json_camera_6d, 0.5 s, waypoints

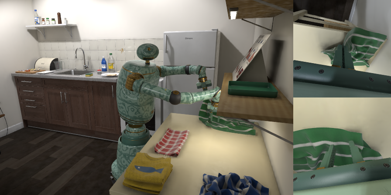R 483 158 1501, 8 90 43, -94 -8 34, 36. L 481 -13 1697, 26 96 12, 90 -19 -40, 2. Base. Camera 1392, -2 -96 -27
{"right": {"position": [0.483, 0.158, 1.501], "rotation": [-0.343, 0.427, -0.837, -0.936, -0.083, 0.342], "gripper": 0.036}, "left": {"position": [0.481, -0.013, 1.697], "rotation": [0.358, -0.210, 0.910, 0.897, -0.193, -0.397], "gripper": 0.002}, "base": [0.000, 0.000, 0.000]}

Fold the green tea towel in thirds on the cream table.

{"right": {"position": [0.483, 0.158, 1.501], "rotation": [-0.343, 0.427, -0.837, -0.936, -0.083, 0.342], "gripper": 0.036}, "left": {"position": [0.480, -0.013, 1.696], "rotation": [0.357, -0.210, 0.910, 0.897, -0.193, -0.397], "gripper": 0.000}, "base": [0.000, 0.000, 0.000]}
